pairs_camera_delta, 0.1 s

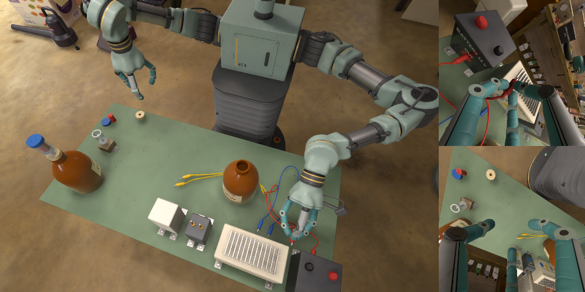R -262 -197 749, 3 51 86, 94 28 -20, 66, tips 0 -41 147, 35 20 146, -35 21 147. L 207 243 626, -25 96 14, -23 9 -97, 11, tips 0 11 145, 14 -6 146, -12 -5 146. Base. Camera 850, -3 -50 -86

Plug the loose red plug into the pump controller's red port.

R: position x=+0 y=+0 z=+0 rotation rx=+0.0 ry=+0.1 rz=+0.0 grip=-1 thumb thumb_x=+0 thumb_y=+0 thumb_z=+0 index index_x=+0 index_y=+0 index_z=+0 middle middle_x=+0 middle_y=+0 middle_z=+0 | L: position x=-9 y=+19 z=+16 rotation rx=+0.1 ry=-0.1 rz=+0.0 grip=-11 thumb thumb_x=+0 thumb_y=-1 thumb_z=+0 index index_x=-4 index_y=+1 index_z=-2 middle middle_x=+4 middle_y=+0 middle_z=-2 | base forward=+0 left=+0 turn_left=+0.0
